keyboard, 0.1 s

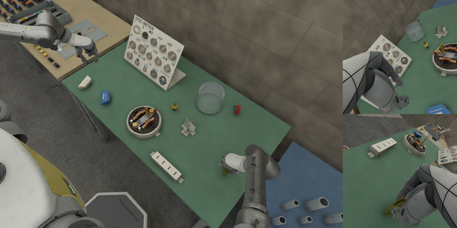R 262 971 306, 0 100 0, -80 0 59, 3, tips 16 35 134, 17 63 135, 7 47 75, -11 44 67. L -388 729 771, 0 100 0, -96 0 -29, 12, tips 15 -31 134, 16 -71 135, 7 -47 80, -11 -43 71. Base. Camera 1044, 0 84 54, 100 -1 0

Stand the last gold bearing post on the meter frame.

R> r1 x3 ring 0 0 -2
